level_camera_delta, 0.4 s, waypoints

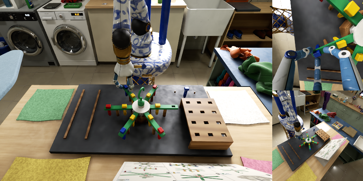R -57 516 579, 1 100 3, -44 3 -90, 33, tips 0 -24 147, 23 13 146, -20 12 147. Base. Camera 614, -1 69 73, 100 1 0

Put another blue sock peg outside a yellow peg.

R509483499500500500501t500500500i501501501m500500500 B500500500
